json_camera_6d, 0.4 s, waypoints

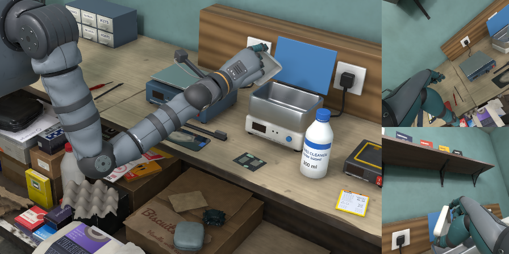R 148 -167 1295, 35 -17 92, 74 -56 -38, 50, tips 14 2 125, 14 90 125, 6 45 63, -10 43 56, -22 42 51. L -257 -350 1319, -3 86 51, -59 39 -70, 96, tips 15 12 123, 21 -106 124, 4 -106 125, -13 -107 122, -28 -104 102. Camera 746, 3 -86 -51
{"right": {"position": [0.148, -0.167, 1.295], "rotation": [-0.582, -0.810, 0.070, 0.736, -0.562, -0.379], "gripper": 0.050, "thumb": [0.014, 0.002, 0.125], "index": [0.014, 0.090, 0.125], "middle": [0.006, 0.045, 0.063], "ring": [-0.010, 0.043, 0.056], "little": [-0.022, 0.042, 0.051]}, "left": {"position": [-0.257, -0.350, 1.319], "rotation": [0.806, 0.323, -0.497, -0.591, 0.394, -0.704], "gripper": 0.096, "thumb": [0.015, 0.012, 0.123], "index": [0.021, -0.106, 0.124], "middle": [0.004, -0.106, 0.125], "ring": [-0.013, -0.107, 0.122], "little": [-0.028, -0.104, 0.102]}}

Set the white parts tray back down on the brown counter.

{"right": {"position": [0.075, -0.171, 1.308], "rotation": [-0.831, -0.508, 0.226, 0.473, -0.860, -0.191], "gripper": 0.036, "thumb": [0.017, 0.044, 0.118], "index": [0.018, 0.050, 0.119], "middle": [0.006, 0.044, 0.063], "ring": [-0.011, 0.043, 0.056], "little": [-0.022, 0.042, 0.051]}, "left": {"position": [-0.257, -0.350, 1.319], "rotation": [0.806, 0.322, -0.497, -0.591, 0.395, -0.703], "gripper": 0.096, "thumb": [0.015, 0.012, 0.123], "index": [0.021, -0.106, 0.124], "middle": [0.004, -0.106, 0.125], "ring": [-0.013, -0.107, 0.122], "little": [-0.028, -0.104, 0.102]}}
